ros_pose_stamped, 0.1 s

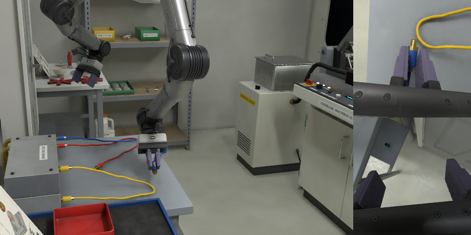R 245 -277 195, 50 32 -81, 54 -84 0, 94. L 88 363 59, 8 69 -71, 99 -12 0, 14. Base. Camera 424 1609 666, -30 -90 -32, -95 30 3
right_pose: {position: {x: 0.2452, y: -0.2771, z: 0.1953}, orientation: {x: -0.912, y: -0.270, z: -0.297, w: 0.086}}
right_gripper: {position: 0.0940}
left_pose: {position: {x: 0.0877, y: 0.3631, z: 0.0594}, orientation: {x: -0.693, y: -0.614, z: -0.283, w: 0.250}}
left_gripper: {position: 0.0144}
base: {forward: 0.0000, left: 0.0000, turn_left: 0.000}

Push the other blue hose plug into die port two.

right_pose: {position: {x: 0.2452, y: -0.2774, z: 0.1955}, orientation: {x: -0.912, y: -0.270, z: -0.297, w: 0.085}}
left_pose: {position: {x: 0.1079, y: 0.3552, z: 0.0619}, orientation: {x: -0.739, y: -0.558, z: -0.302, w: 0.226}}
left_gripper: {position: 0.0000}
